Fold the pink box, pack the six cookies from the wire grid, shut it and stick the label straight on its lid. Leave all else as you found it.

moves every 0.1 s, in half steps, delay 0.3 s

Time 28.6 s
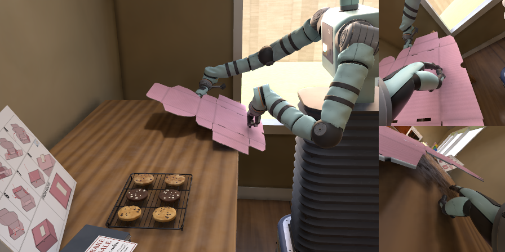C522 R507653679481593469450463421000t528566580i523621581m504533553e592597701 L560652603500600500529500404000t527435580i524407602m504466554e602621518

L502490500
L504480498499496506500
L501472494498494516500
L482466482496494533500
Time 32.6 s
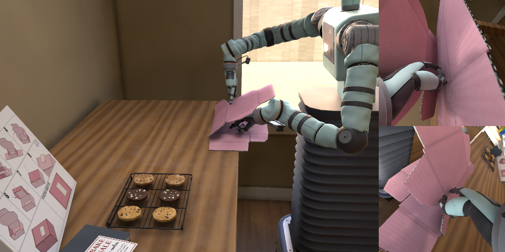C522 R544632659506595531481532407000t528566579i515616586m504533553e595578718 L541650591438578494537522410000t528435580i523404600m504466554e619624513

Ri515502495
R500500500i512496504 Li511520504
R479488511492494501500i508494508
R450478522478492503500i502495508
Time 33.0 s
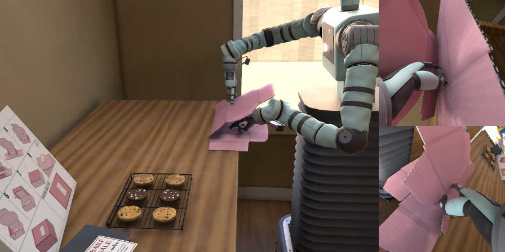C522 R544633659506595532480532407001t528566579i524626574m504533553e595578718 L541650591438578494537523410000t528435580i524405600m504466554e619624513

R431478529472490503500i493492511 Li510521505
R421486528468490506500i484487515
R418500524469494508500i484489512 Li510522505
R417514526471496508500i485491506 Li509524505
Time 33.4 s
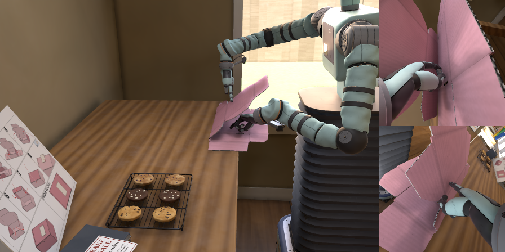C522 R539631661505597524482525405000t528566579i533623577m504533553e595578718 L541650591438578494537523410000t528435580i524405600m504466554e619624513

R428526535476504505500i499503496
R443534545483512506500i506508492 Li509524505
R469536560487514506500i509509492 Li509524504
R495538571487514506500i506505495 L501522496487500496500
